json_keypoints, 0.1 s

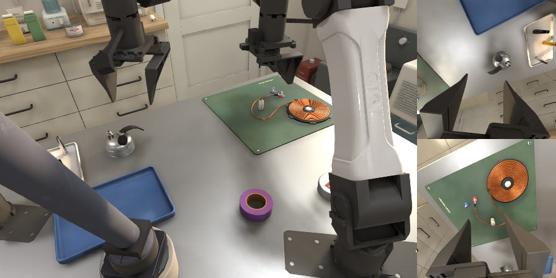R 477 -211 85, -3 3 -100, -90 -44 2, 69. L 271 91 131, 5 2 -100, 1 100 3, 75. Camera -176 -145 401, 77 15 -62, 15 -99 -6
{"right": {"points": [480.9, -214.2, 205.3, 517.4, -191.4, 84.7, 437.0, -230.3, 86.1]}, "left": {"points": [265.0, 87.6, 250.3, 271.4, 138.1, 131.7, 270.5, 43.1, 129.3]}}

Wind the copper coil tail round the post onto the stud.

{"right": {"points": [467.0, -216.3, 224.2, 507.0, -192.0, 104.0, 422.2, -233.2, 104.5]}, "left": {"points": [265.0, 87.3, 250.3, 271.4, 137.7, 131.7, 270.5, 42.7, 129.3]}}
